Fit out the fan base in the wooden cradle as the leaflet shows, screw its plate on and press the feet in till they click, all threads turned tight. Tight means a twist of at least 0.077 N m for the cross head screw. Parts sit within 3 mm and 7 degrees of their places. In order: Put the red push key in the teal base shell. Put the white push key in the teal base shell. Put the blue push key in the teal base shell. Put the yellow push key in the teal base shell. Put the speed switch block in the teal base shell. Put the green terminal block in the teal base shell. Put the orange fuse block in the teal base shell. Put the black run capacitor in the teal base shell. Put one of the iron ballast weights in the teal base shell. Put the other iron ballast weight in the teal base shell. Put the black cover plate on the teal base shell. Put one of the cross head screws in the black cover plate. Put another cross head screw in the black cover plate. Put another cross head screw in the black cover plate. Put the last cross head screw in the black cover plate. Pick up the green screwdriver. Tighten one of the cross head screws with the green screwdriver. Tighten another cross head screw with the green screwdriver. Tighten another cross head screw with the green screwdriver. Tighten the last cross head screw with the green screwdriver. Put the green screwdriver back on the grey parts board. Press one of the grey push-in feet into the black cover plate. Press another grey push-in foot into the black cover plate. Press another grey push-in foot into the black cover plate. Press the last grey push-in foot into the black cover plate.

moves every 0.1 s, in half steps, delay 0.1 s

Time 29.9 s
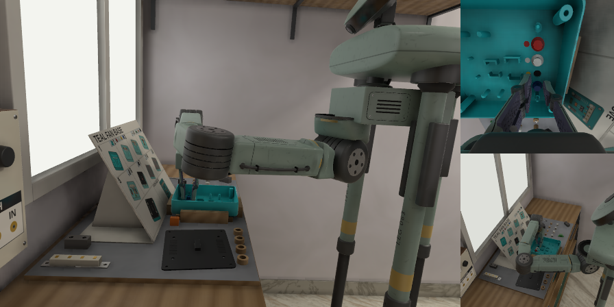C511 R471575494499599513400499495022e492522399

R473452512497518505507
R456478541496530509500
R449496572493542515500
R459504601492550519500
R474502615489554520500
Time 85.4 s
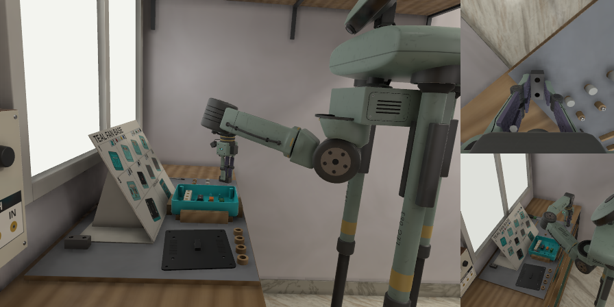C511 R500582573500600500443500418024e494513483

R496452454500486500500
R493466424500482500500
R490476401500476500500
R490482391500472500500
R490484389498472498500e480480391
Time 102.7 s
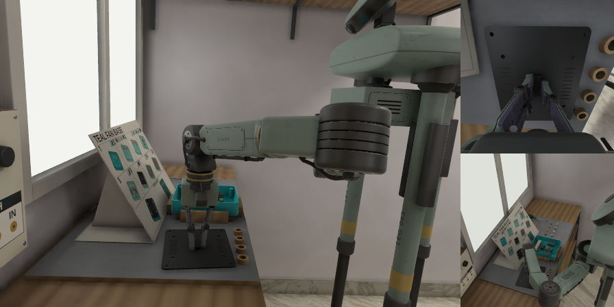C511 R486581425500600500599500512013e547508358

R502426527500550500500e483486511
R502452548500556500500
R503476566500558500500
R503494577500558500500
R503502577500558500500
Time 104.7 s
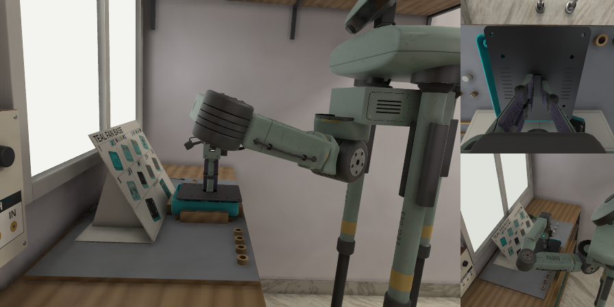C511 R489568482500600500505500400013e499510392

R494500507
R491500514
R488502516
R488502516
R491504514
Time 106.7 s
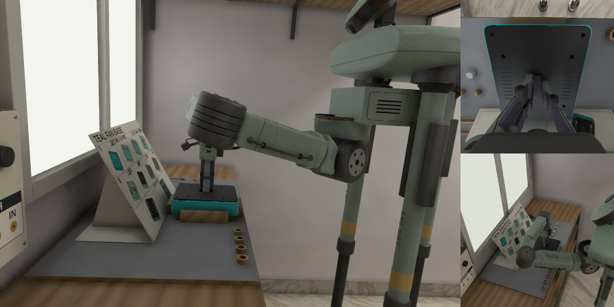C511 R486571487500600500505500400013e496510397

R500506500
R500504500
hold
hold
hold
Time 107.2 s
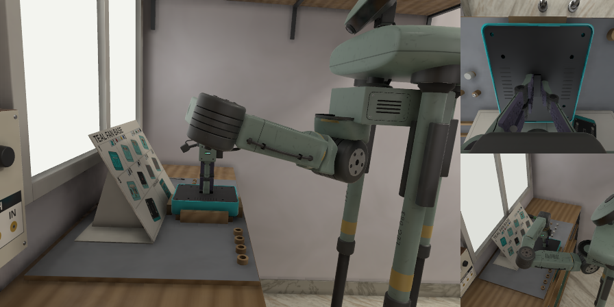C511 R486572487501600500505500400013e496511397

R500498500
Re498506500
hold
R500502500
hold
hold
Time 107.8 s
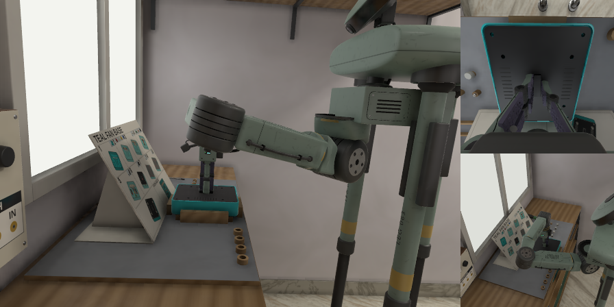C511 R486572487500600500505500400013e495512397

hold
R500502500500500502510
hold
hold
hold
hold
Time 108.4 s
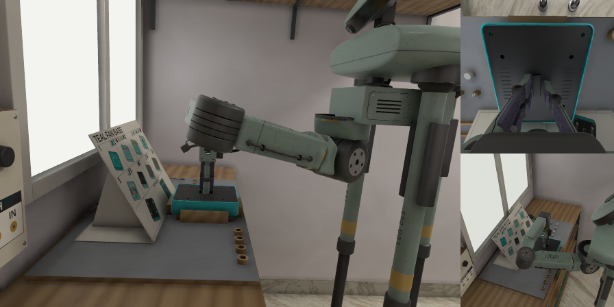C511 R486572487500600500505500400024e495512397

hold
R500488500
R500464500
R500448500
R500446500
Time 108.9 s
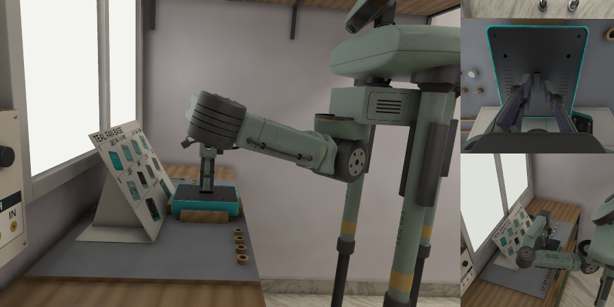C511 R486565487499600500505500400024e496508397

R500462500
R500482500
hold
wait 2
B499498500
B499495500
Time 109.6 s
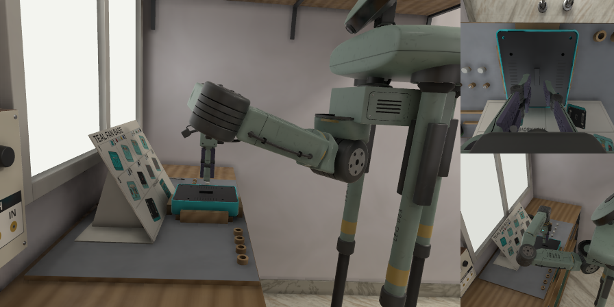C511 R486560487499600500505500400024e497506398

B498490500
B498486500
B497482500
B497478500
B497474500
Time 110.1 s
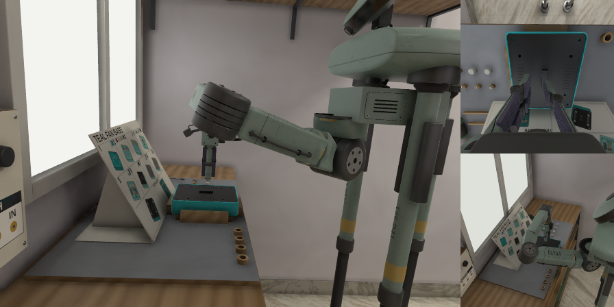C511 R487560494500600500505500400024e498506406

B496471500
B495468500
B495465501
B495462501
B494461500
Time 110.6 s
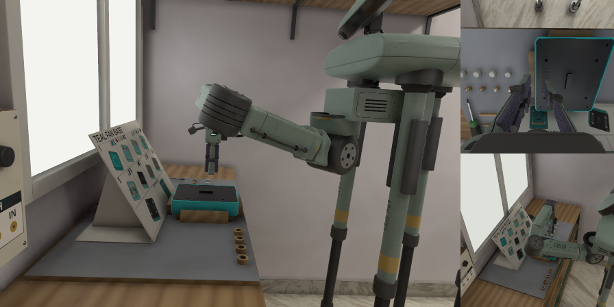C511 R488560511499600500506500400024e499506423

B494458500
B493457500
B493456500
B494456500
B494455501
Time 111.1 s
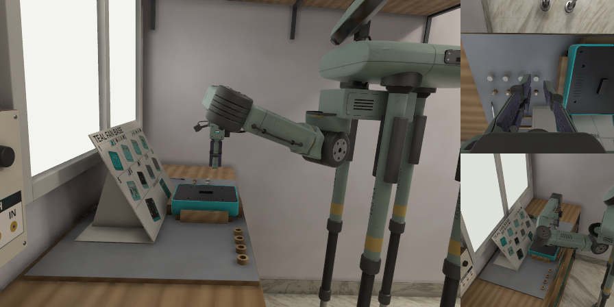C511 R491560534500600500505500400024e502506447

B494456501
B494457500
B494457500
B494459500
B494460501
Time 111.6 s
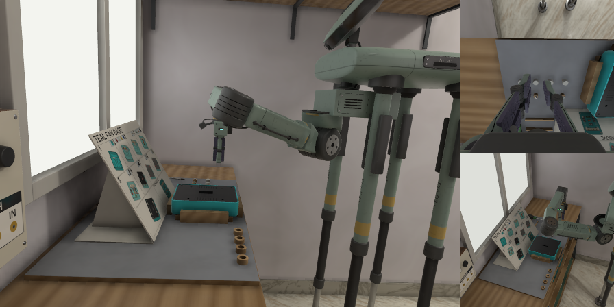C511 R493560557500600500506500400024e504506470

B494463501
B494465500
B495468500
B496470500
B497473500
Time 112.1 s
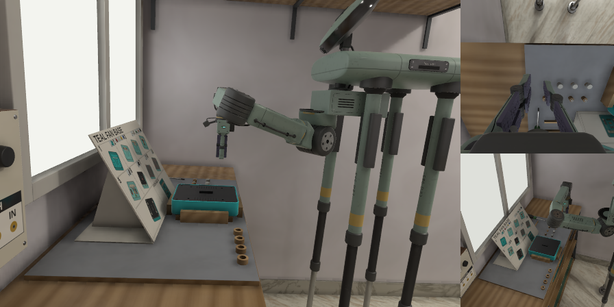C511 R495560576499600500506500400024e506506488

B497478500
B497482500
B498485500
B498489500
B499494500
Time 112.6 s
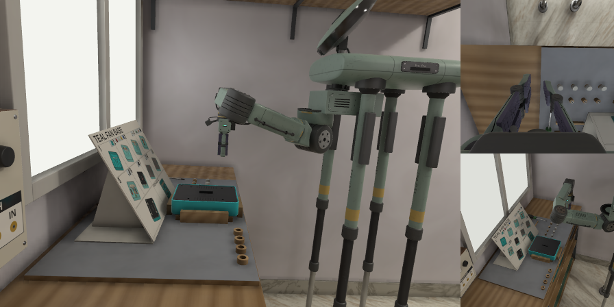C511 R496560587499600500506500400024e507506498

hold
hold
hold
hold
R499502496
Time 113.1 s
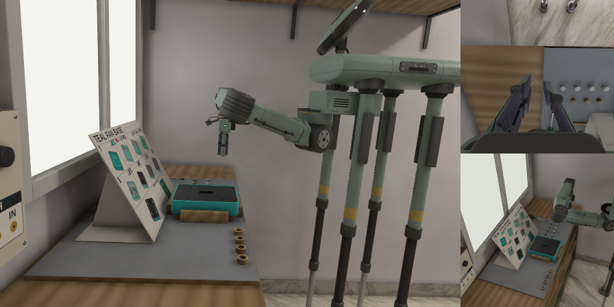C511 R496560588500600500506500400024e507506498

R488510471500496500500
R474518441500492500497
R464524416500486500500
R459526402500484500500
R457526398500484500500
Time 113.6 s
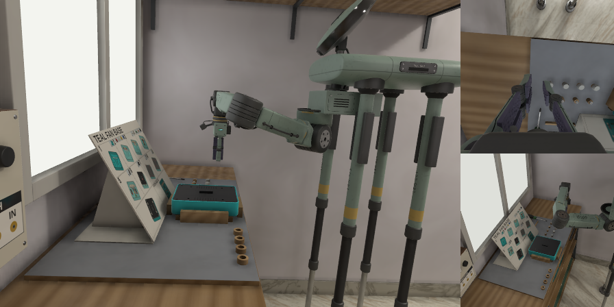C511 R489565571500600501515501401021e515510485

R457524398500482500500
R457522398498482500500e552526444
R457520398498484502500
R456522398498484502500
R459522402500484500500
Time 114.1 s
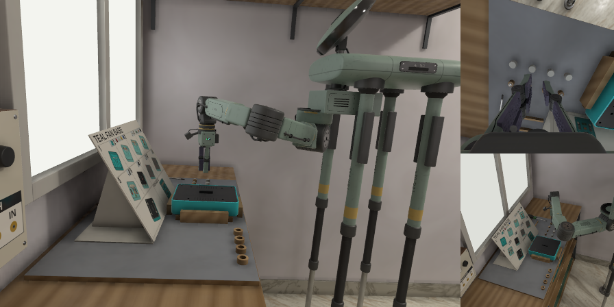C511 R477571544500600500530500405021e530517470

R465520418500486500500
R474522435498490502500
R485526466498496502500
R494528488
R498520500
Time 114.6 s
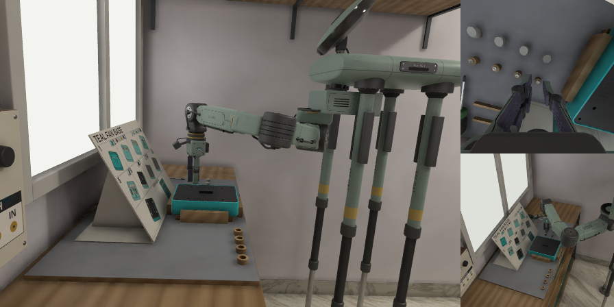C511 R471578530500600500537500407021e535521466

hold
hold
R500500500500498500500
hold
R500500500500500500500
R500502500
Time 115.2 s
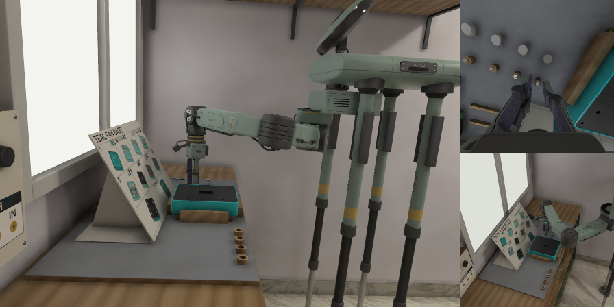C511 R471579530499600500538500407021e535521466

R502516500
R502528500500498500500
R500522500
R500508500
hold
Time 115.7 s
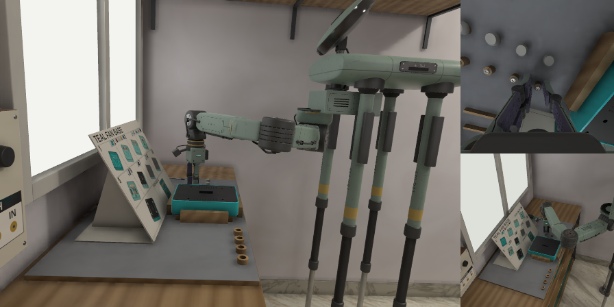C511 R471583530499600500539500408021e535523465

R500500500500500500479
R500500500
hold
hold
hold
hold
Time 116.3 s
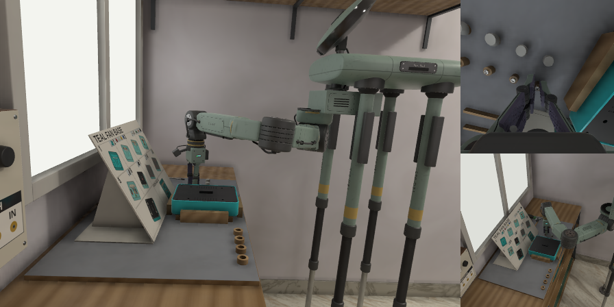C511 R471583530499600500539500408008e535523465

hold
hold
hold
hold
R500468500500484500500
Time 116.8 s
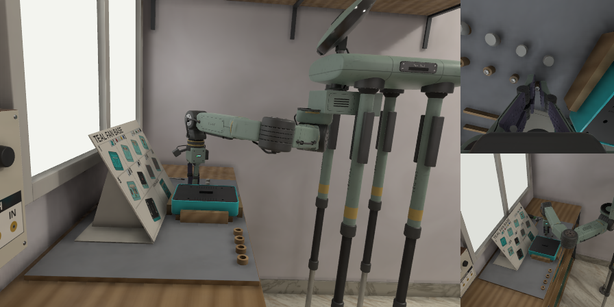C511 R471583530499600500539500408008e535523465

R499438496500464500500
R495430485500438500500
R490442471500416498500e512464501
R483458455500402500500e517472498
R481472447500398500500
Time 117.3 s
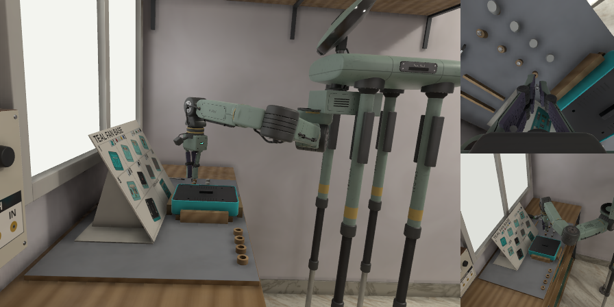C511 R470569525500600500580500440008e538514466

R480478444500398500500
R480476444500398500500
R481472447500400502500
R481472449500402502500
R485488458500416500500
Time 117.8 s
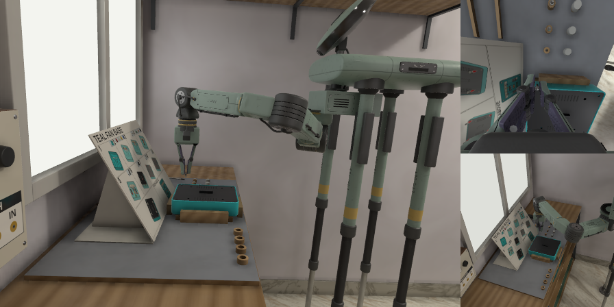C511 R464562511500600500596500529008e543505466

R489508467500430500500
R494530482498448500500
R497540493498460500500e497514495
R500528500500478500500e499514496
hold
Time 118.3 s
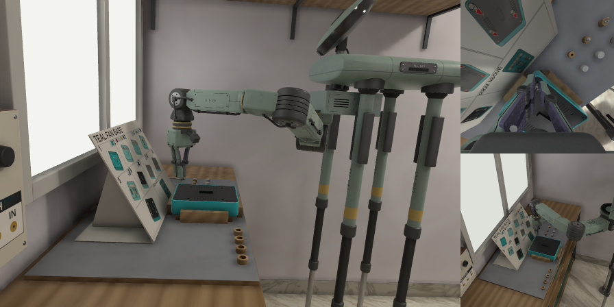C511 R462567505501600499568500574008e543506465

R500500500500498500500
hold
hold
R500504502495502495500
R498508502492502490500
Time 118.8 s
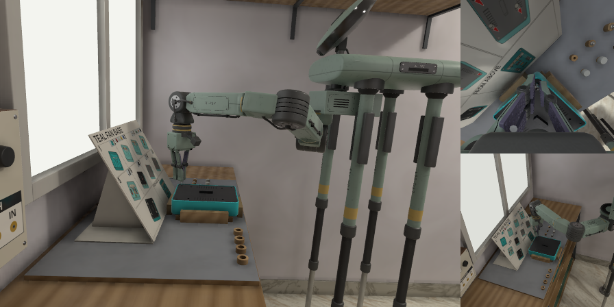C511 R462567505501600499566500575008e542505466

R498510502490502490500
R498510502490502491500
R500510500493500494500
R500510500
hold
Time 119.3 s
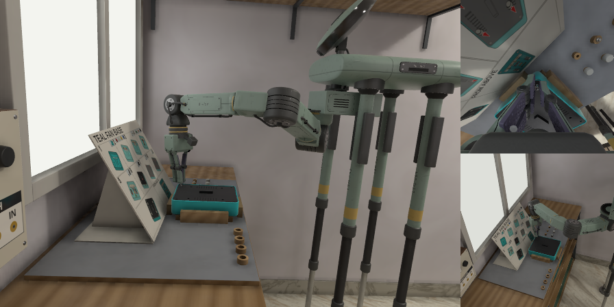C511 R462570505509599492567500574008e537505469

hold
hold
R504500501500548500500
R505500503500594500500
R508500502498612500500
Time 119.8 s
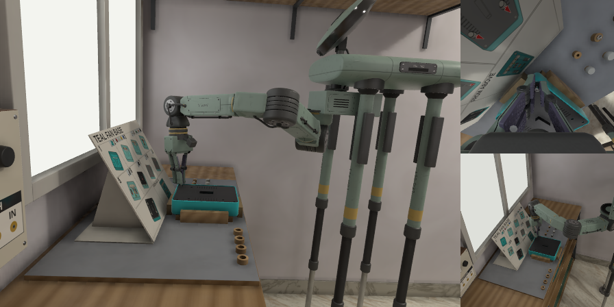C511 R462571506506599490583500556008e538506468

R506500499498614500500
R506500499498616500500
R507500497500612500500
R505500495500614500500e528530478
R503500495500616500500
